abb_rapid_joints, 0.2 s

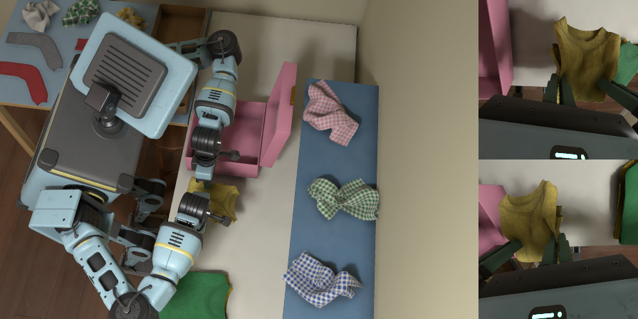R joints 139 50 -100 130 105 -72 78, 388 -140 950, 1 24 -97, 0 -97 -24, 6. L joints 131 18 -91 115 99 -74 96, 385 -33 948, 1 -23 -97, -2 -97 23, 6. Torso joints 366. Base. Camera 578 -639 2399, -7 43 -90, 99 13 -1
T_ROB_R: MoveAbsJ [139.0,49.6,-100.1,129.9,104.7,-71.7,78.2], vmax, fine, tool0;
T_ROB_R: g_MoveTo 6.1;
T_ROB_L: MoveAbsJ [131.2,17.6,-91.3,114.9,98.5,-74.1,96.3], vmax, fine, tool0;
T_ROB_L: g_MoveTo 6.2;
Set_torso [365.6];
Set_base [0.0,0.0,0.0];

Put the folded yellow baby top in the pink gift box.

T_ROB_R: MoveAbsJ [139.9,48.0,-99.7,130.9,103.1,-71.5,81.4], vmax, fine, tool0;
T_ROB_R: g_MoveTo 5.2;
T_ROB_L: MoveAbsJ [132.4,18.5,-91.3,116.9,97.4,-74.6,97.9], vmax, fine, tool0;
T_ROB_L: g_MoveTo 5.7;
Set_base [-0.1,0.0,0.0];
